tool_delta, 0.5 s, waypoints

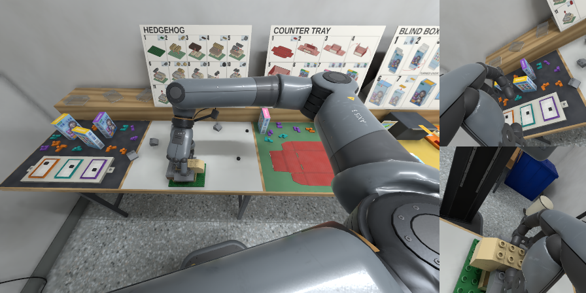R -106 425 265, 1 100 -2, -24 -2 -97, 17, tips 16 23 107, 26 68 109, 6 45 63, -14 43 57. L -459 190 167, 1 100 1, 26 1 -97, 22, tips 18 -20 107, 26 -73 109, 6 -44 75, -13 -40 67. Head -14 51. Camera 494, 0 77 63, 100 0 0

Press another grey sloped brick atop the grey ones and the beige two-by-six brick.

R499500485500500500506t501496500i500505500m500499506r500498505 L500500500500500500501t500500500i500501500m500500500r500500500
